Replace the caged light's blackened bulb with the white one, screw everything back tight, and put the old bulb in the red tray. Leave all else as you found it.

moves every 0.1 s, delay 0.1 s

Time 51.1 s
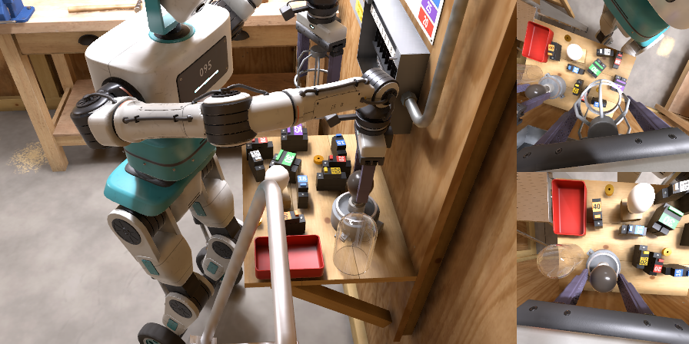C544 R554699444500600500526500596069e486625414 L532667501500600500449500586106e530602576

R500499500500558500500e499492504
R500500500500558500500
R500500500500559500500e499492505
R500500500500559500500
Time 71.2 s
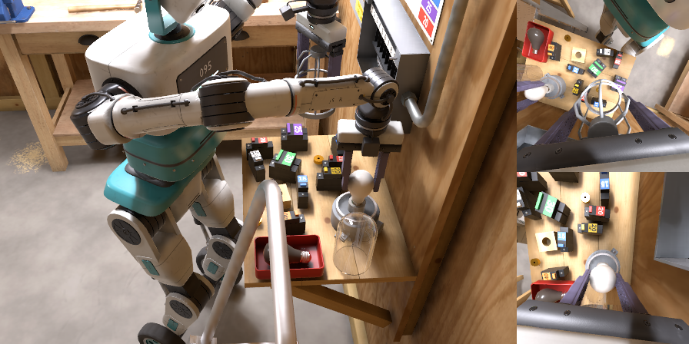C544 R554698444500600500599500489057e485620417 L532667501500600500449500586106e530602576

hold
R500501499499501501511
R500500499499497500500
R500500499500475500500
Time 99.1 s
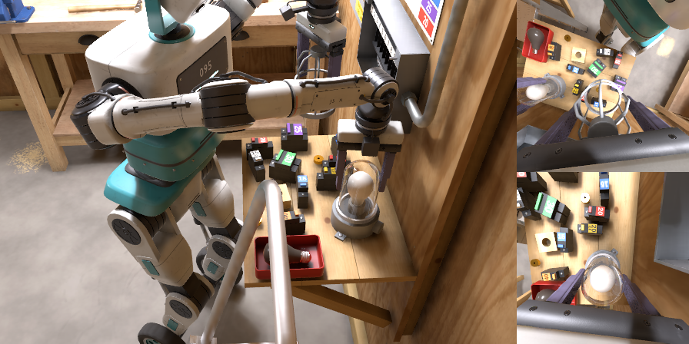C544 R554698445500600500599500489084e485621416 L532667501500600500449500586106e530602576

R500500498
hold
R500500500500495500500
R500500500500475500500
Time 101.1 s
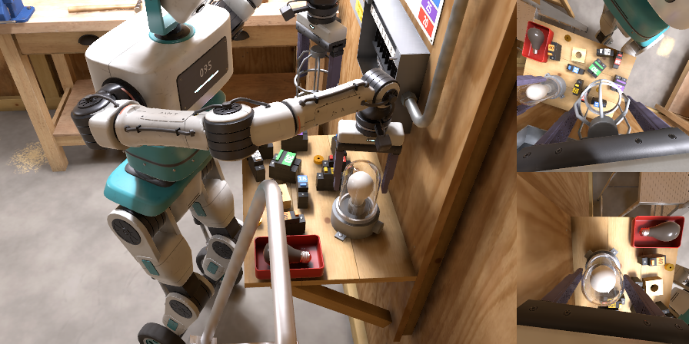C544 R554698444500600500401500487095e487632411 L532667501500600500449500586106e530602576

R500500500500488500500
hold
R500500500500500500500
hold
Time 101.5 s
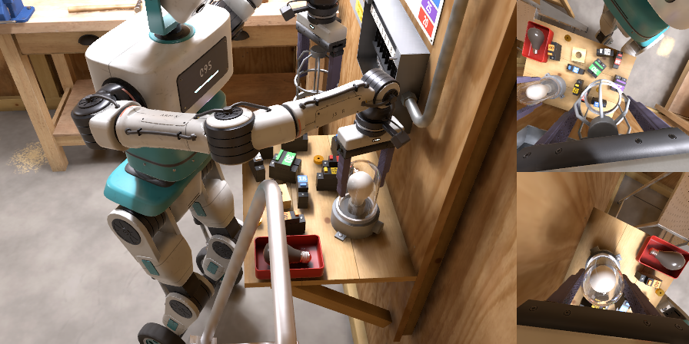C544 R554698444500600500405500467084e487633411 L532667501500600500449500586106e530602576

R500500500500504500500e499496501
R500500500500521500500e499494501
R500500500500540500500
R500500500500548500500
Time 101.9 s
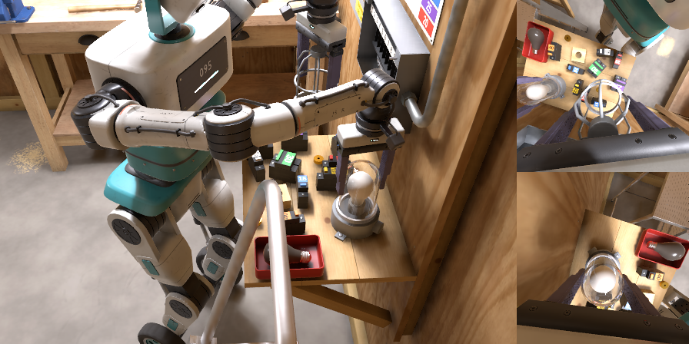C544 R554699444500600500400500499084e487631411 L532667501500600500449500586106e530602576

R500500500500549500500e499495501
R500500500500549500500
R501500500500549500500
R501500500500550500500e500495503
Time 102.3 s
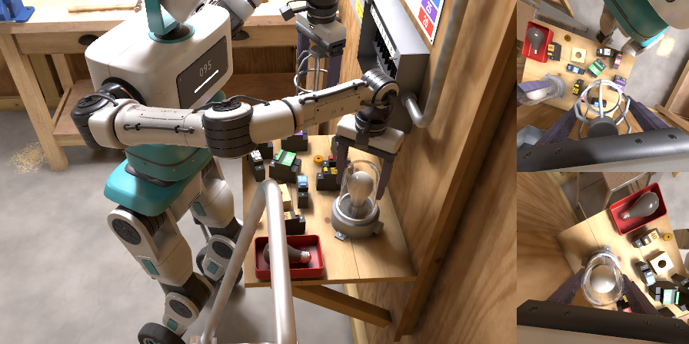C544 R554699444500600500420500560084e486630412 L532667501500600500449500586106e530602576

R501500500500550500500
R501500500500549500500
R501500500500549500500e501494504
R502500499500548500500
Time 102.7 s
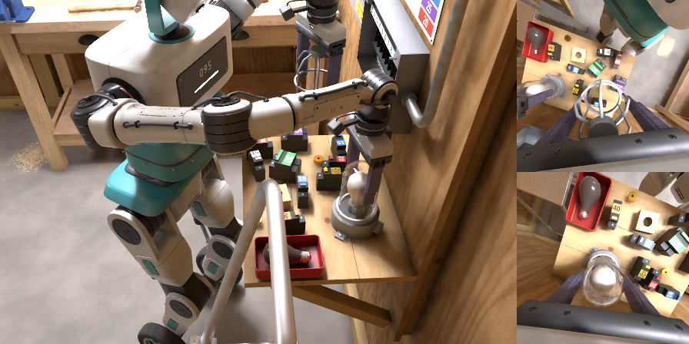C544 R554699444500600500482500598084e486628412 L532667501500600500449500586106e530602576

R502500499500546500500
R502500499500542500500e500495504
R502500499500537500500
R501500499500531500500
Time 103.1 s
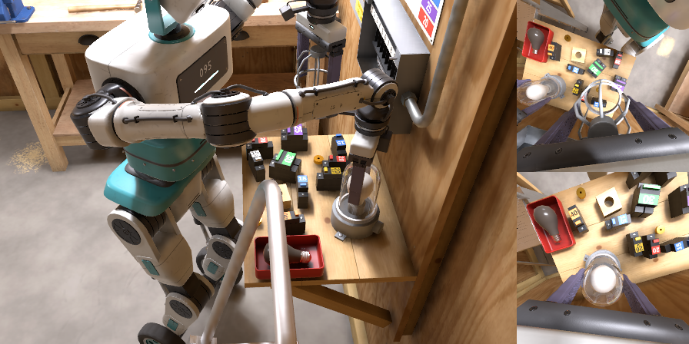C544 R554699444500600500545500589084e486626413 L532667501500600500449500586106e530602576

R501500499500526500500
R501500499500518500500
R501500499500510500500
R500500499
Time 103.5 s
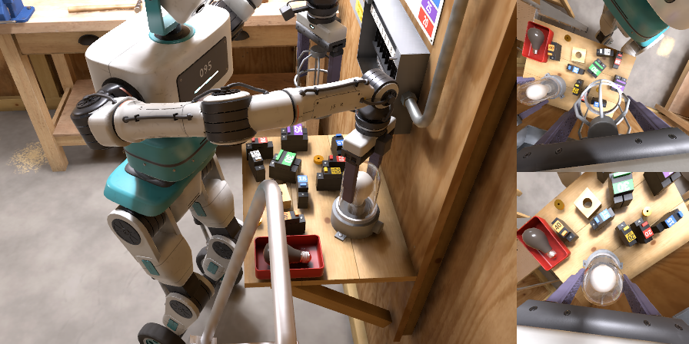C544 R554699444500600500567500574085e486625414 L532667501500600500449500586106e530602576

hold
R500500499500503500515
hold
hold
hold
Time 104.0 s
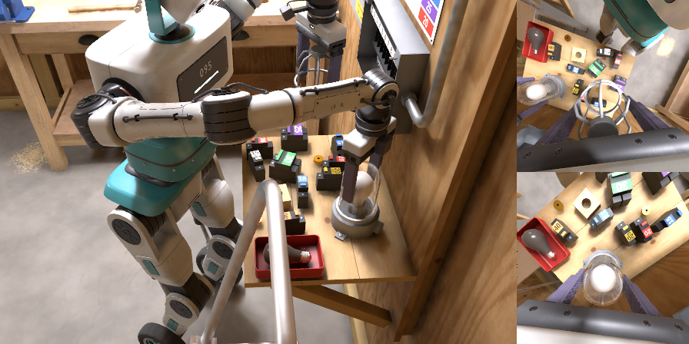C544 R554699444500600500569500573100e486625414 L532667501500600500449500586106e530602576

hold
hold
R500498501500500500500
R500490501500498500500
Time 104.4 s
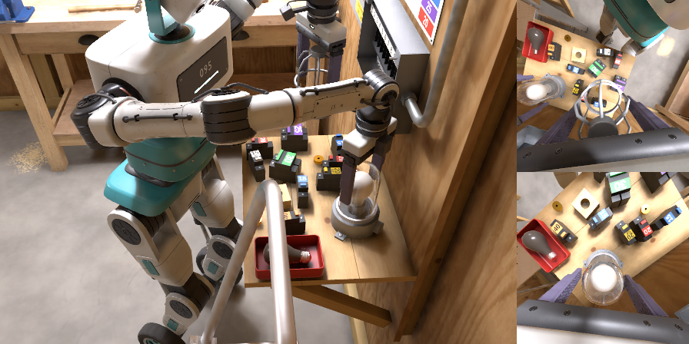C544 R554699444500600500570500572100e486625414 L532667501500600500449500586106e530602576

R500479500500497500500
R500466500500496500500e497484506
R498457500500495500500e495480508
R492459499500495500500e492481502
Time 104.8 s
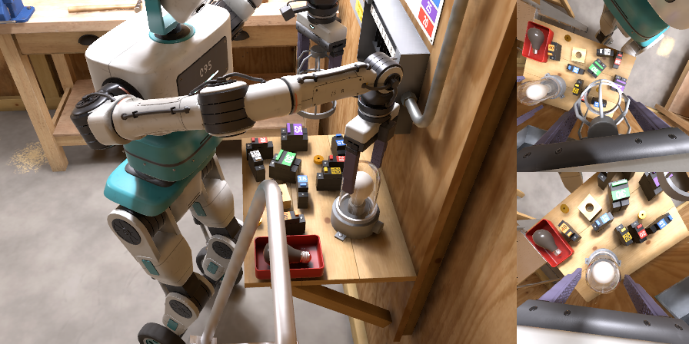C544 R554687444500600500566500575100e485621415 L532667501500600500449500586106e530602576

R484468497500497500500e487482491 L500499499
R468481493500498500500e477481474 L503498490
R453492491e467482463 L507498479
R445497489e462484461 L513496465
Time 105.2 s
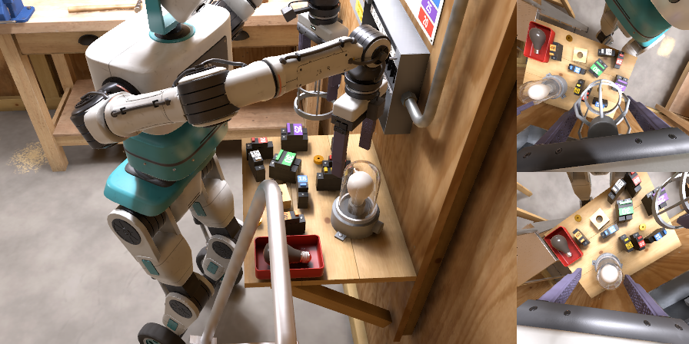C544 R541675442501600500562500578100e474610406 L533667496500600500449500586106e531601571

R442498489e459487463 L518495454
R441498490e458491466 L521494448
R441499490e458495470 L521494446
R444498490e459497474 L522494445
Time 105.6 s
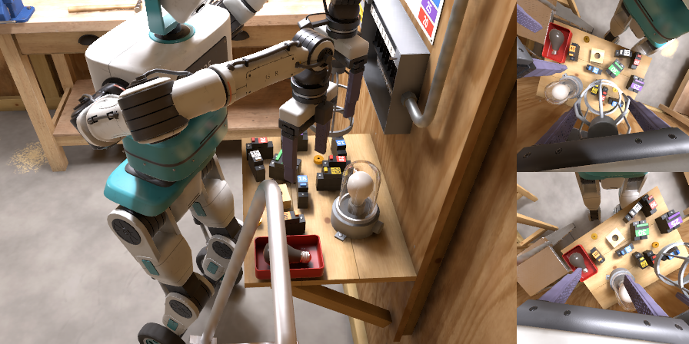C544 R519674437501600500562500578100e460606394 L541665478499600501449499586106e533599555

R449498491e461499478 L522494445
R461499493 L522495446
R474500496 L520498449
R487500498 L516509461499497499500
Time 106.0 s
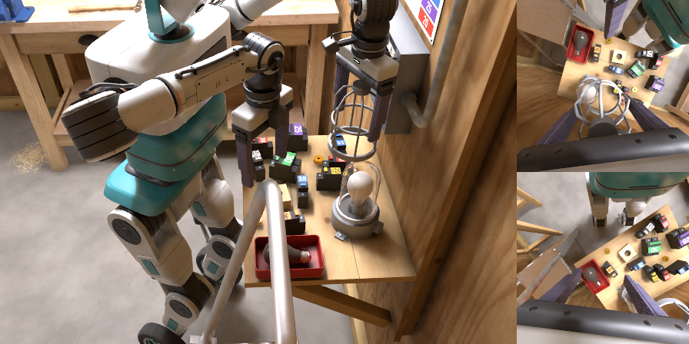C544 R499674433501600500562499578100e443606384 L550662454499600501449499586106e532603529

L511521474499495499500
L507530487499493499500
L503535496500492499500
L501536500500493500500
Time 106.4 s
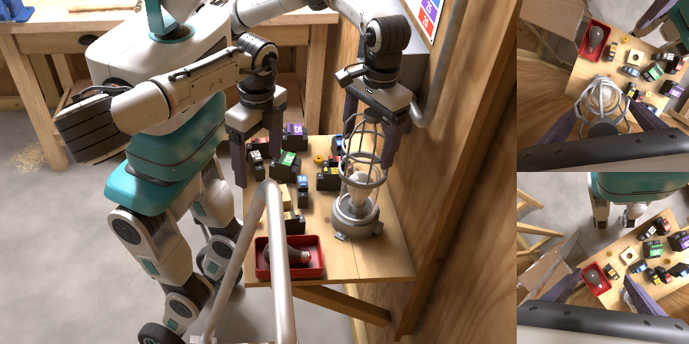C544 R497674433500600500562500578100e441606383 L554675444500600500441500580106e531612515

L500536501500493500500e507508504
L500536501500492500500e506508502
L500534500500491500500e505509501
L500527500500484500500
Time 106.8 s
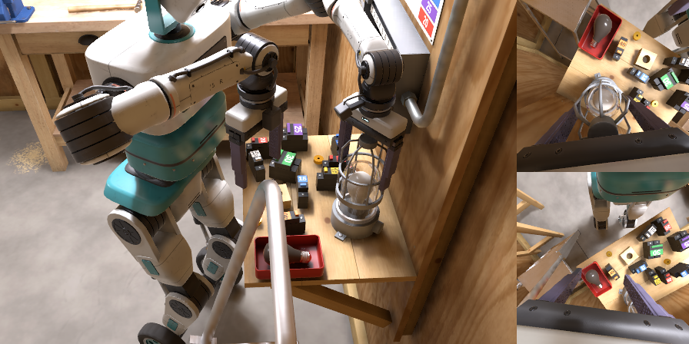C544 R497674433500600500562500578100e441606383 L554691444500600500431500573106e534616516

L500518500500477500500
L499510500500473500500
L499505500500474500500
L500501500500484500500
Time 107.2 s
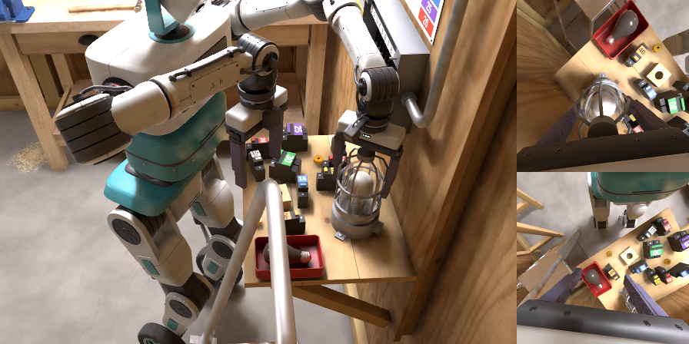C544 R497674433500600500562500578100e441606383 L554697444500600501411500546106e535617515

hold
hold
hold
L500504500
L500508500
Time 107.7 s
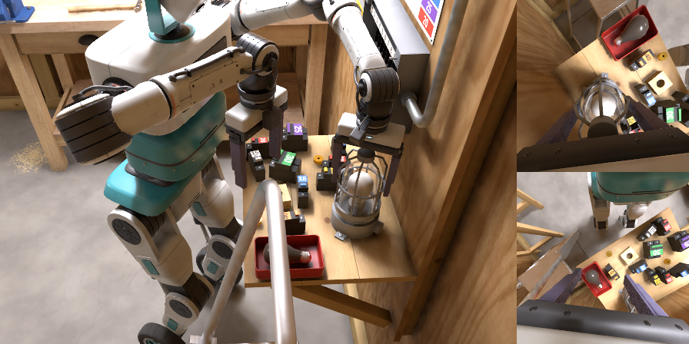C544 R497674433500600500562500578100e441606383 L554697444500600500407500538106e534617515

L500509500
L500507500500504500500
L500504501500524500500
L500503500500546500500
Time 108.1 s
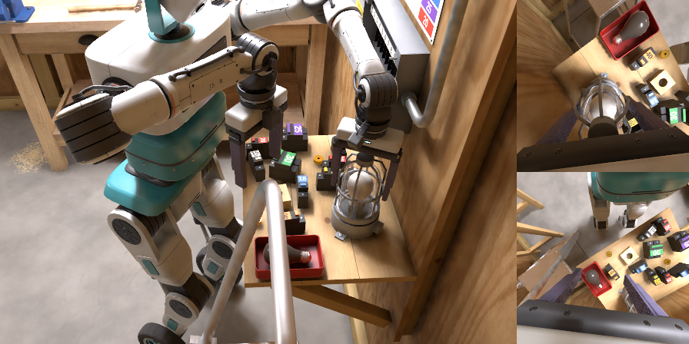C544 R497674433500600500562500578100e441606383 L554700444500600500414499551106e536619515

L500503500500556500500e504506503
L501503500499558500500
L501503500500558500500
L501503500500557500500
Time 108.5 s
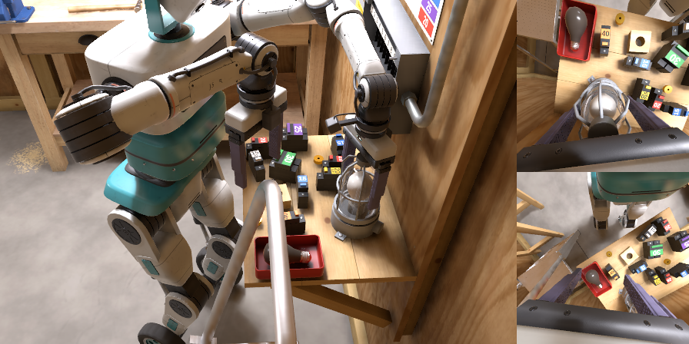C544 R497674433500600500562500578100e441606383 L554700444500600500472500596106e537621516

R500500500 L501502500500557500500
L501502499500558500500e502505502
L501502499500558500500
L501502499500554500500
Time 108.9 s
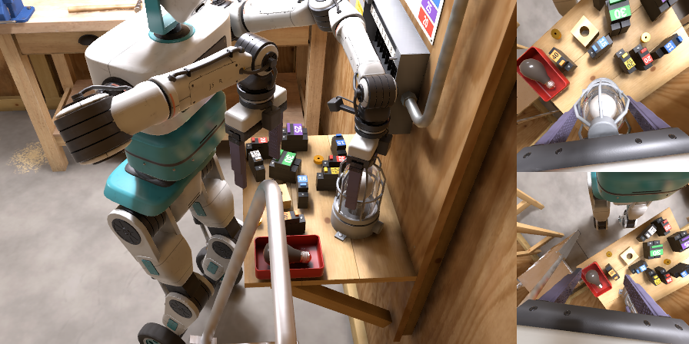C544 R497674433500600500562500578100e441606383 L554700444500600501564499577106e539625517

L501502499500534500500
hold
hold
L500502499499501500500
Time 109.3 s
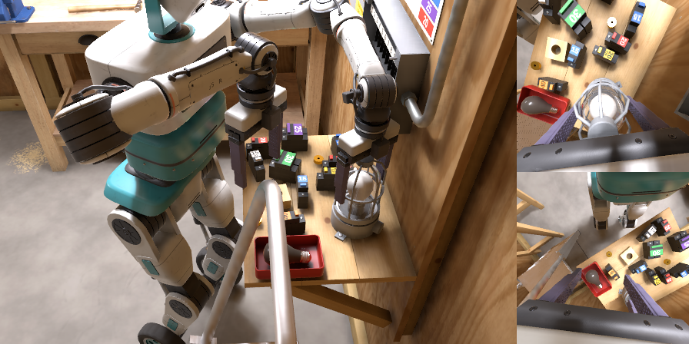C544 R497674433500600500562500578100e441606383 L554700444500600501583499555106e540627517

hold
hold
L500501499500501501510
L500500499500496501508
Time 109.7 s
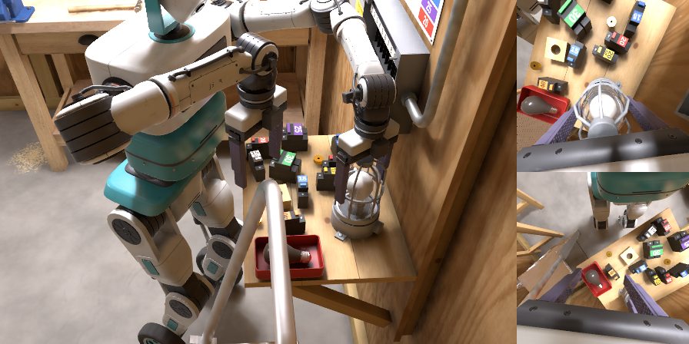C544 R497674433500600500562500578100e441606383 L554700444500600500584500555106e540627517

L500500499500475500500
L500500499499453500500
L500500499499443500500e496490499
L500500500500442500500
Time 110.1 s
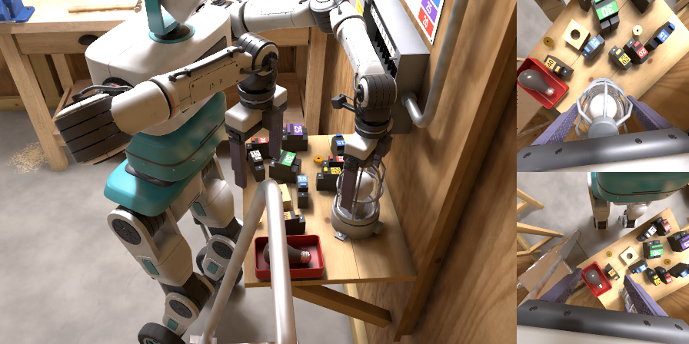C544 R497674433500600500562500578100e441606383 L554700444500600500549500587114e539626517

L500499500500441500500
L500500500500441500500
L500500500500442500500
L500500500500441500500e495491497
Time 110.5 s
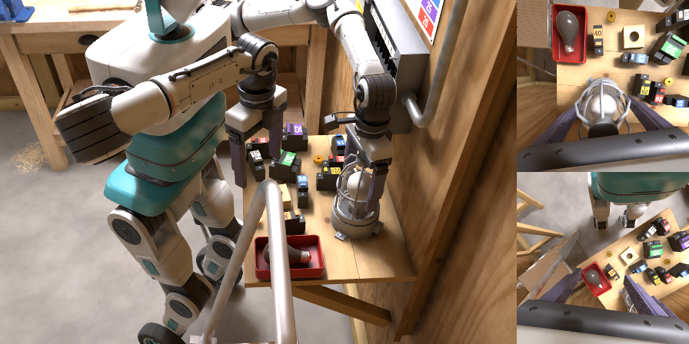C544 R497674433500600500562500578100e441606383 L554700444500600500453500588114e537621516

L500500500500441500500
L500500500500442500500
L500500500500442500500e493491497
L501500500500445500480
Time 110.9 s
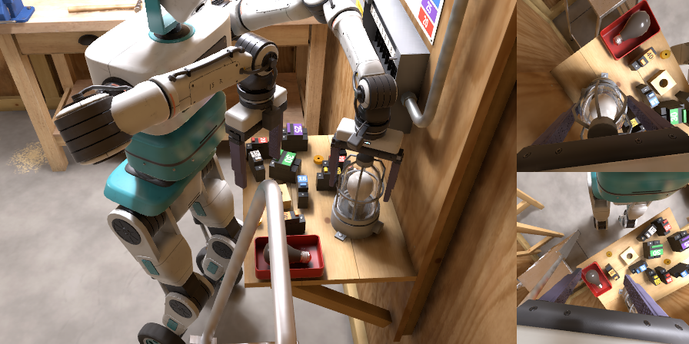C544 R497674433500600500562500578100e441606383 L554700444500600500402500518114e534617515

L500500500500466500500
hold
L500500500500499500500
hold
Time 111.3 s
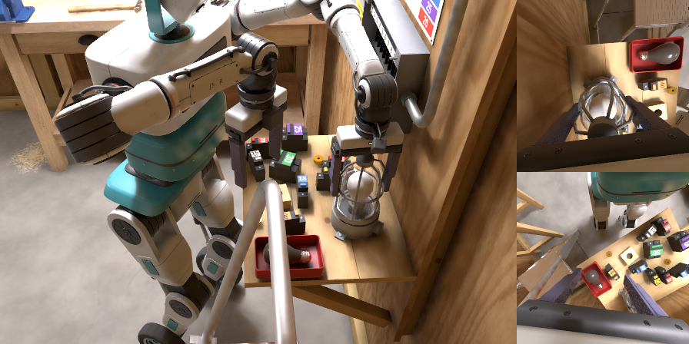C544 R497674433500600500562500578100e441606383 L554700444500600500401500488107e533616514

L500500500500500500500
L500500500500504500500
L500500500500525500500
L500500500500547500500
